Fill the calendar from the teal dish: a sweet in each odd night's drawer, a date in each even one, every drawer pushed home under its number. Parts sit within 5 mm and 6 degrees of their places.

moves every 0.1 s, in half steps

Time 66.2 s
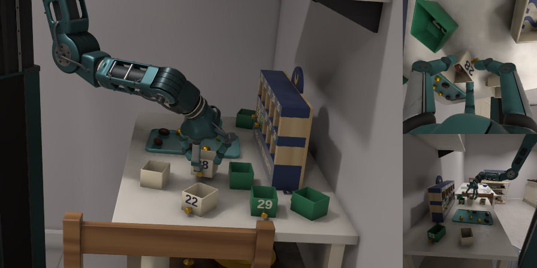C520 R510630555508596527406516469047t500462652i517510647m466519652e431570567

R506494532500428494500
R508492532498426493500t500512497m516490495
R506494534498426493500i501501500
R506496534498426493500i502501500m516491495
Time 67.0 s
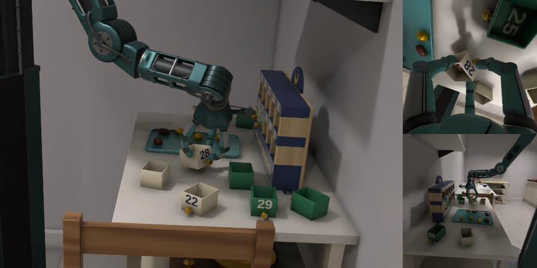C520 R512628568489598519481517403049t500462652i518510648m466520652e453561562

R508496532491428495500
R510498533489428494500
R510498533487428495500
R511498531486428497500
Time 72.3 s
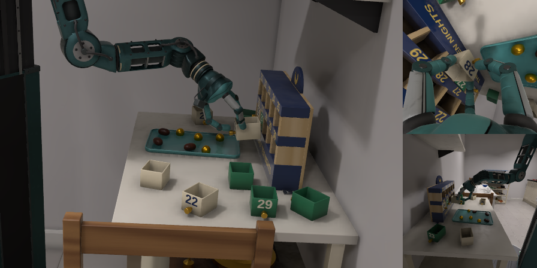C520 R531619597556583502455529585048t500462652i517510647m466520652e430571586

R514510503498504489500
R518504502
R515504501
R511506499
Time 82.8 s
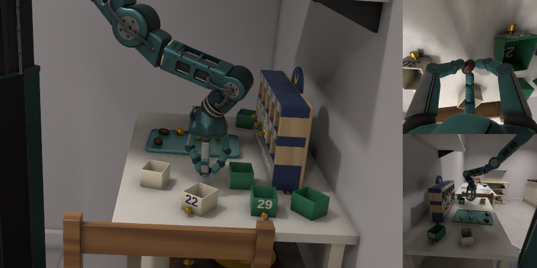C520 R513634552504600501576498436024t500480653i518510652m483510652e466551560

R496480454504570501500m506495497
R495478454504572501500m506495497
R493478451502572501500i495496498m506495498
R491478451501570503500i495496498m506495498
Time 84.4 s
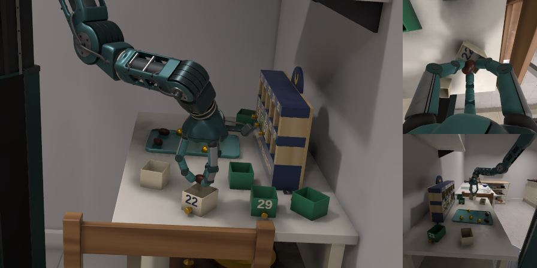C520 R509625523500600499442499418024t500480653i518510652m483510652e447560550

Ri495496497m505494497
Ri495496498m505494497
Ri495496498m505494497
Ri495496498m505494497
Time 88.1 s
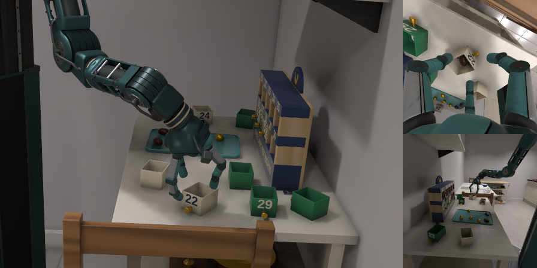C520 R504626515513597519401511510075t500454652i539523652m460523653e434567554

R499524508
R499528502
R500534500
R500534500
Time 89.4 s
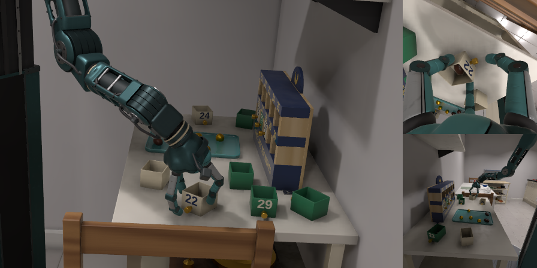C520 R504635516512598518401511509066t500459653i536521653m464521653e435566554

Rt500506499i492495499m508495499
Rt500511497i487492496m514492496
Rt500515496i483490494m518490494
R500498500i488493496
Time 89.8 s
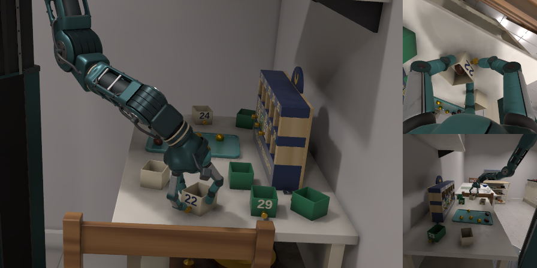C520 R504636516512598518401511509051t500461652i521512648m467519652e435566554

R500484500t500515496i493496498m518490494
R501472503501496498500t500515497m517490495
R505472516501476496500
R508480532500452494500
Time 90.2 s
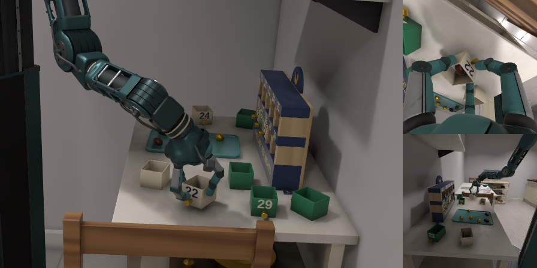C520 R504631518512597520401513498048t500461652i517510647m467519652e435566554

R514486545500434494500
R517488554500426494500
R520488560498424493500
R519490561498424493500
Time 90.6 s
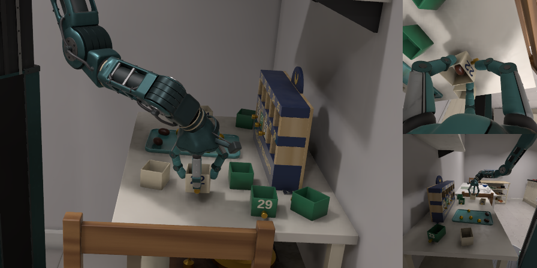C520 R508629529505597523416516449048t500462652i517510647m467519652e441564551

R517492563498426493500
R519490563496426492500
R519492563494426494500
R519492563493424496500
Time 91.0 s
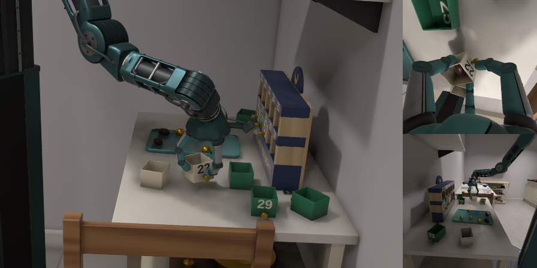C520 R511627542498598520454517413048t500462652i517510647m467519652e450560551

R519492563493426496500
R519492563491426495500
R518494565491426497500
R518496565488426498500
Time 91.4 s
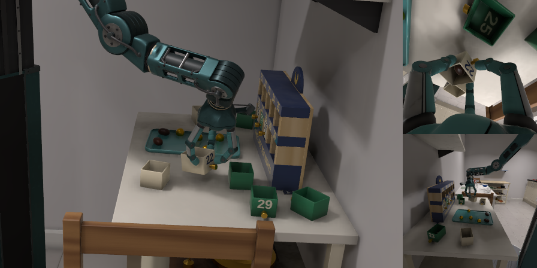C520 R515626555493599510506511401048t500462652i517510647m466519652e460555556

R519498563486426497500
R517500563487426495500
R515504560486426497500
R512506557484428497500
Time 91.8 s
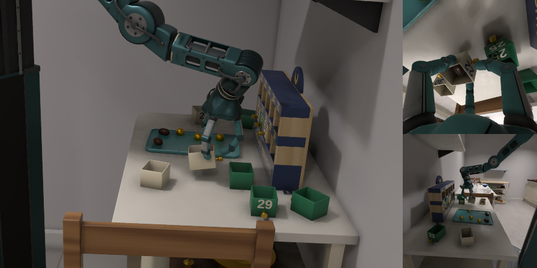C520 R519626567493600496556500417048t500462652i517510647m467519652e469550566

R512508553482428498500
R510508550482428498500
R510508546482428498500
R505506540482432498500
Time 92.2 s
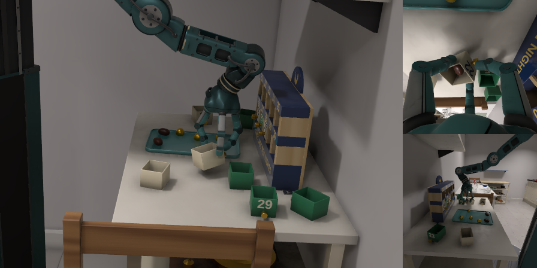C520 R521628577501598481589490456048t500462652i517510647m467519652e474546578

R502504524487456500500
R499500510
hold
R499500497
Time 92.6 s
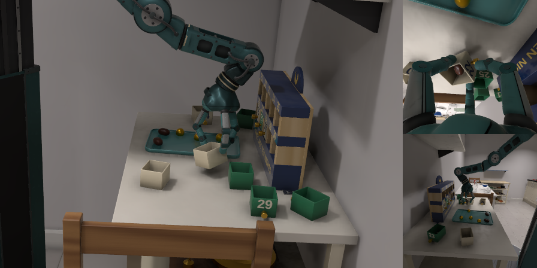C520 R521628579504597478594489468048t500462652i517510647m467519652e474546583

hold
hold
R499504515491472501500
R499506529482442502500
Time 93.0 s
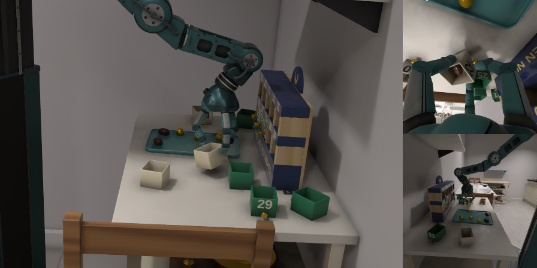C520 R521629580506597475597489481048t500462652i517510647m467519652e474546584

R495506539478426503500
R495504540479428506500m519491494
R499498540480428508500m519491494
R506490538480428508500m519491494
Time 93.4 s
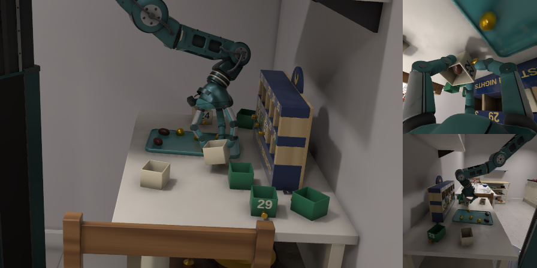C520 R521629588518593467594494533048t500462652i517510647m467519652e470548595

R511482537480428508500m519491494
R514476539482428509500m519491494
R514468541482426511500m519491494
R512462540484426509500m519491494
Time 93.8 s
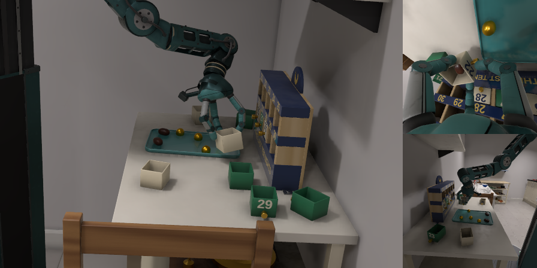C520 R525623596529590468565507576048t500462652i517510647m467519652e463552601

R510456539486426510500m519491494
R507452536486428510500m519491494
R507448536489426509500m519491494
R505448535490426509500m519491494
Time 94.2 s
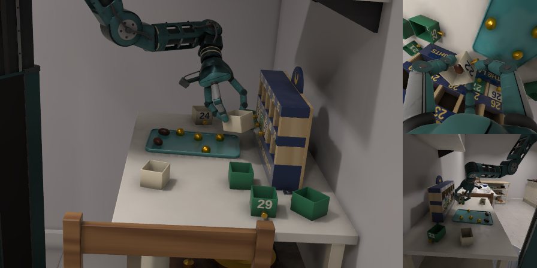C520 R527613604537590478518517597048t500462652i517510647m467519652e452559602

R507448534493426508500m519491494
R507448534495426509500m519491495
R511454529496430507500m519491495
R511462523498440506500m519491494
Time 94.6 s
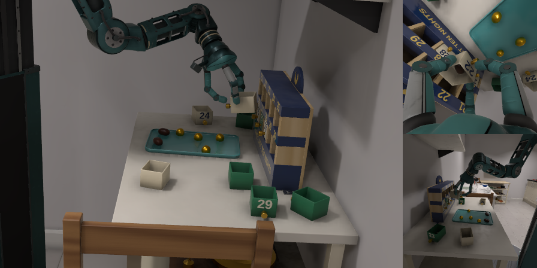C520 R528604611539592494468520593048t500462652i517510647m467519653e445564598

R509474516499456504500m519491494
R507482511499472502500m519491494
R504492506499484502500m519491494
R501496503m519491494
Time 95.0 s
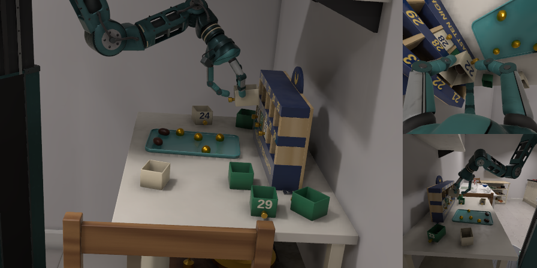C520 R530600613538593501451519585048t500462652i517510647m467519652e443565597

Rm519491494
Rm519492494
R500500500m519492494
Rm519492494
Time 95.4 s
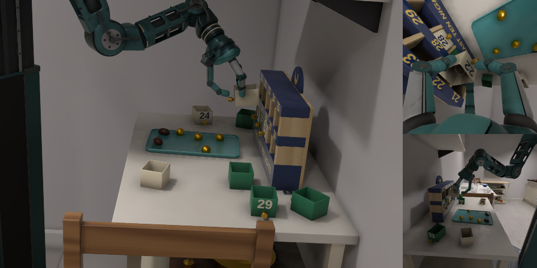C520 R530600614538593501451519585048t500462652i517510647m467519652e443565597

Rm519492494
Rm519492494
R502500501m519492494
R508504501501496498500m519492494
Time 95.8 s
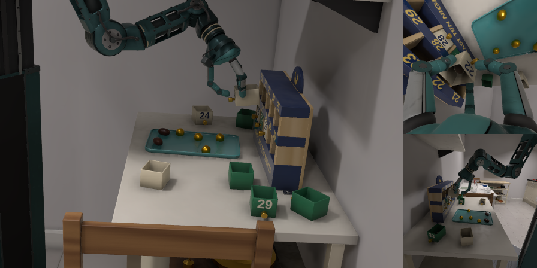C520 R530600614538593501451519585048t500462652i517510647m467519652e443565597

R515506501501494496500m519492494
R519506500501496496500m519492494
R519504500m519492494
R515504501m519492494
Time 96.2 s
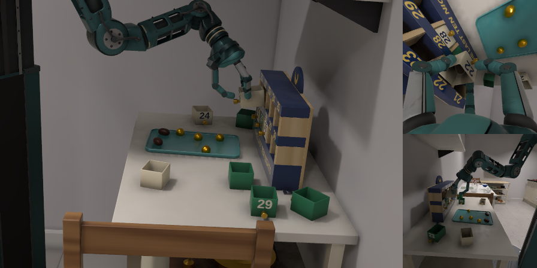C520 R534602614539592502449520584048t500462652i517510647m467519652e445565596

R510508501m519492494
R511504499m519492494
R515496499501500504500m519492494
R523490501500500513500m519492494
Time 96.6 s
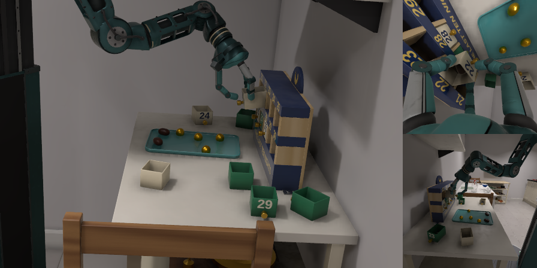C520 R536602614537593502449519584048t500462652i517510647m467519652e447564597

R531486502500500519500m519492494
R533488503498500518500m519492494
R527492501500500513500m519492494
R515496499m519492494
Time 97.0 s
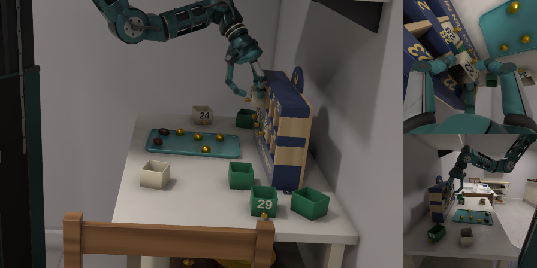C520 R542600614527596502447513584048t500462652i517510647m467519652e457557600

Rm519492494
Rm519492494
Rm519492494
Rt500511497m515494496
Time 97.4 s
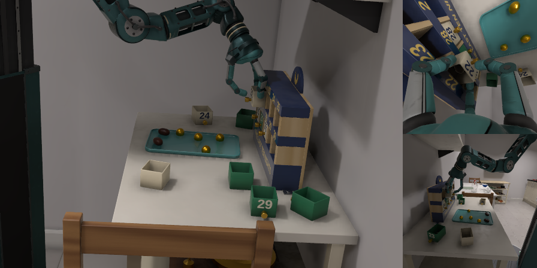C520 R542600614527596502447513584048t500462652i517510647m467519652e458557600

Rt500504499m505498499
Rt500499500m499500500
Rt500499500i501501500
Rt500498500i502501500m499501500
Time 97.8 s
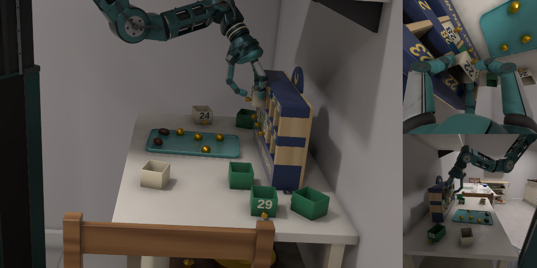C520 R542600614527596502447513584051t500459652i517510647m465520653e458557600

Rt500498500i503502500m499501500
Rt500495500i508505502m496503500
Rt500494500i516509504m494503500
Rt500497500i516509504m496502500
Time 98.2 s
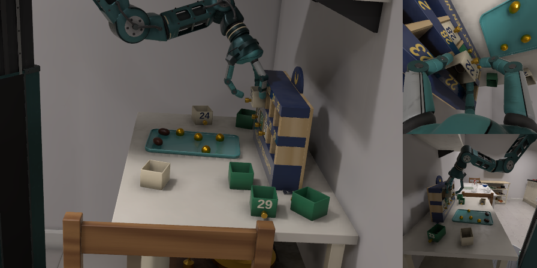C520 R542600614527596502447513584067t500454652i529517650m460523653e458557600

R500500500i512507503m499500500
R496500501t500501500i507504502
R466500499
R439504494499502502500
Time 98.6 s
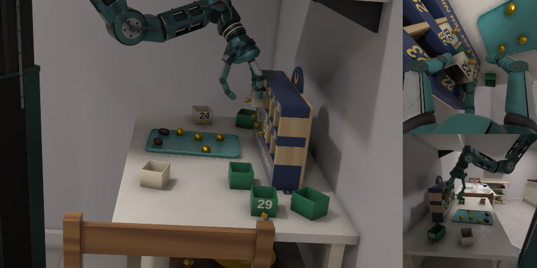C520 R538600614527596502447513584074t500454652i538522653m460523653e456558600

R430520476499514502500i501501500
R443536462499524502500
R471536456499520502500
R496522461499508502500
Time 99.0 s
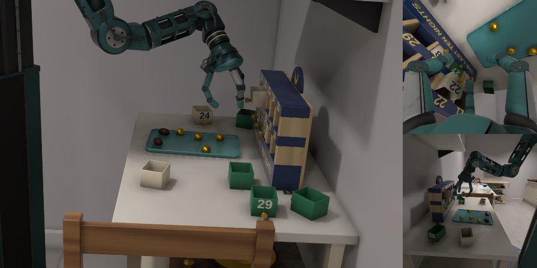C520 R529606607527596499457513590074t500454652i539522653m460523653e447564596

R515508475
R522504491
R535498501
R543496504m501500500
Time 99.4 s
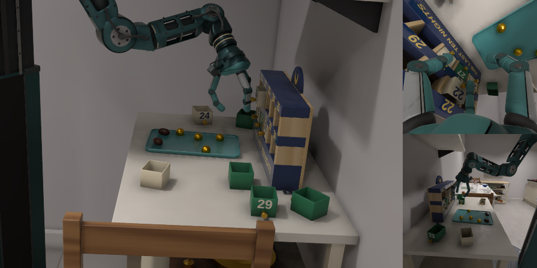C520 R534606605526597499457513589074t500454652i539522653m460523653e450562595

R537498502
R525500500
R513500500
hold
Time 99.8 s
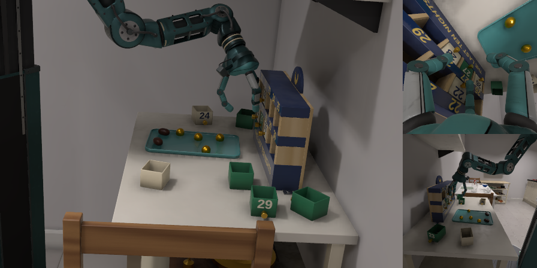C520 R539606605526597499457513589074t500454652i539522653m461523653e455559597

R490498499
R482498498
R481500500
R487502500
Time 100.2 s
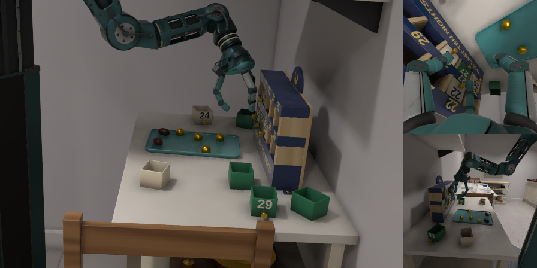C520 R536606605526597499457513589074t500454652i539522653m461523653e453561596

R494500500
hold
hold
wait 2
Re502508501
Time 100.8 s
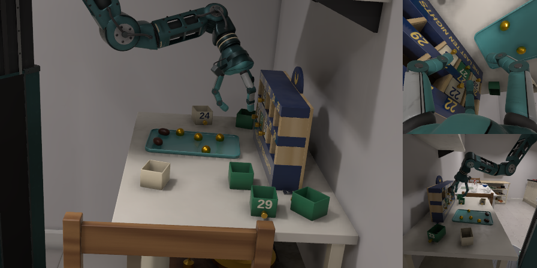C520 R535606605526597499457513589074t500454652i539522653m461523653e452561596

R500498500e504516501
Re504524501
Re506530502
Re508534503
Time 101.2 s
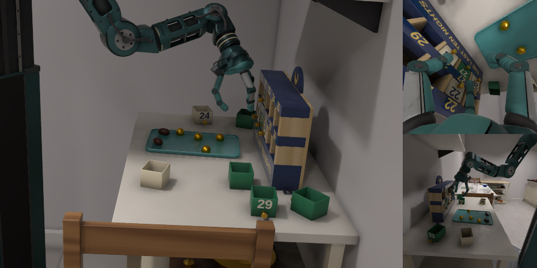C520 R535606605526597499457513589074t500454652i539522653m461523653e453565596

Re509534503
Re509532505
R500500500e509528503
Re508524503
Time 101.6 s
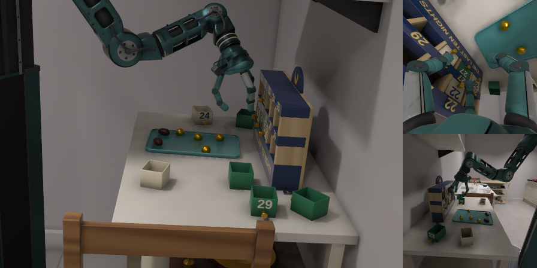C520 R535606605526597499457513589074t500454652i539522653m461523653e455572597

R500502500
Re504508501
hold
hold
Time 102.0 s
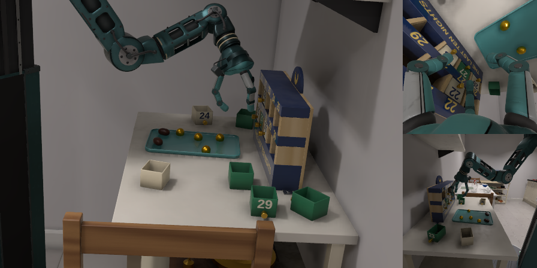C520 R535606605526597499457513589074t500454652i539522653m461523653e455575597

hold
hold
R489518520500488506500t500503500i497498500m503498500
R480538542500474513500t500509500i492495500m508495500
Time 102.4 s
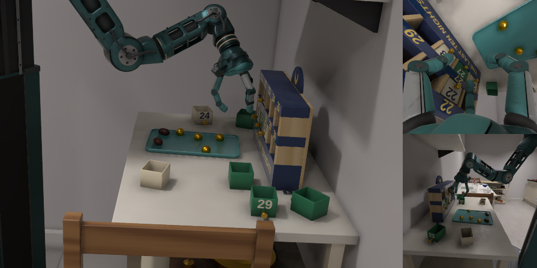C520 R534608608523597500452511587070t500456652i538522653m462522653e455575597

R469560566497460520500t500512500i490494500m511494500
R463572578496452524500t500512500i489494500m511494500
R462574580494450523500t500512500i490494500m510494500
R467568571495454521500t500504499i495497498m505497498
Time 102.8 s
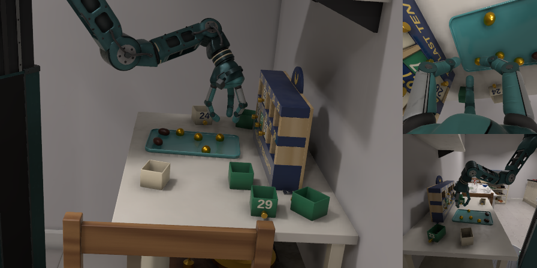C520 R527623623507600501425504566040t500472653i525514653m475514653e452575601

R476552551497464516500t500501500i499499500m502499500
R485536531497476509500t500501500i498499500m502499500
R493520515499488504500t500507499i492496498m508495498
R497508508499496502500t500501500i499499500m501499500
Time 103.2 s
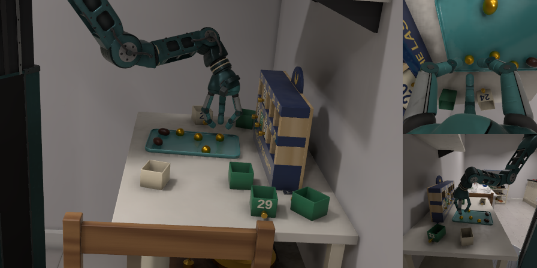C520 R524629629500600500416500554030t500475652i520512651m480511651e452574604

Rt500502499i498499499m503498499
R500500500t500499500i502501501m498501501
Rt500500501m498501501
hold
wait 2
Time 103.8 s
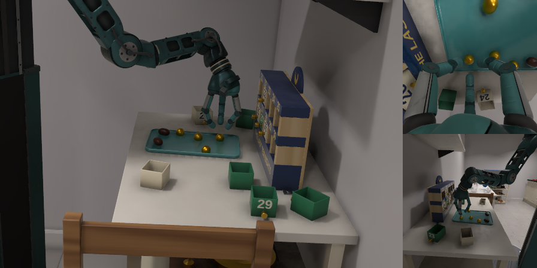C520 R524629629500600500416500554034t500475653i522512652m478513652e453574604

R502520501502498501500
R501538503
R502544501
R502536501
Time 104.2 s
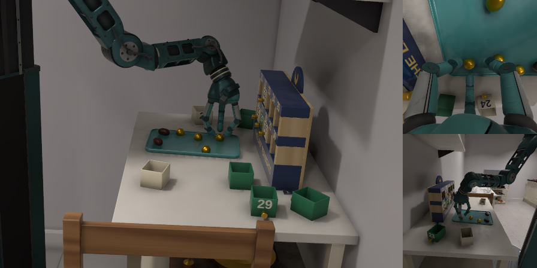C520 R524636629500600500416499554034t500475653i522512652m478513652e453574604

R500528500
R500518500
R500510500
hold
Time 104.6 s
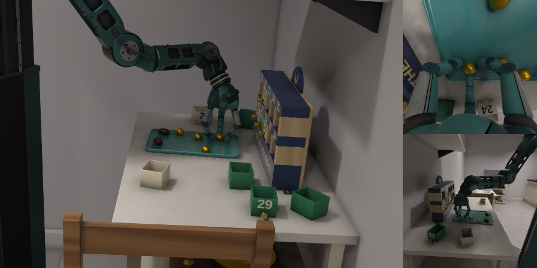C520 R524640629500600500416500554033t500475653i522512652m478513652e453573604

hold
Rt500503500i499499501m502499500
Rt500505500i497498501m504498500
R498500499t500506500i496498500m504497500
Rt500506500i495497500m504497500
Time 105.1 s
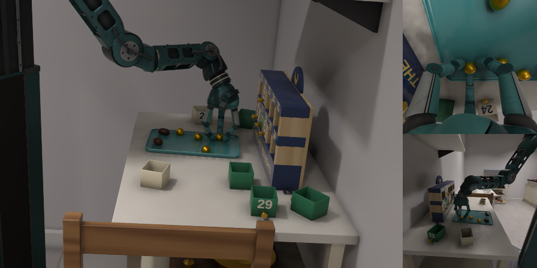C520 R524640629500600500416500554025t500480653i519511653m481511653e453573604

Rt500506500i495497500m505497500
Rt500500499i495497500m501500500
Rt500504498i496498498m505497498
Rt500507497i493496496m508495496
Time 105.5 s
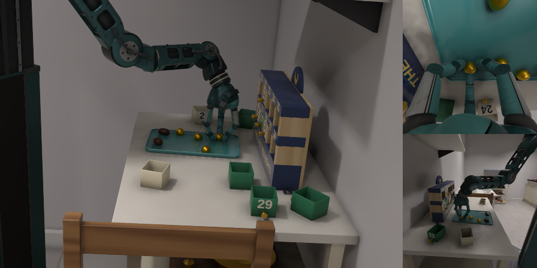C520 R524640629500600500416500554022t500481653i517510653m482510653e453574604

Rt500506497i495497496m507496496
Rt500504498i496497497m505497497
hold
hold
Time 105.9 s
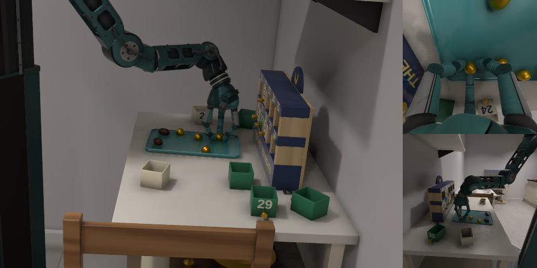C520 R524640629500600500416500554022t500482652i517510652m483510652e453574604

R500480500i495497498
R503462492
R510458459500502500500t500505498m506496497
R516468417500504500500
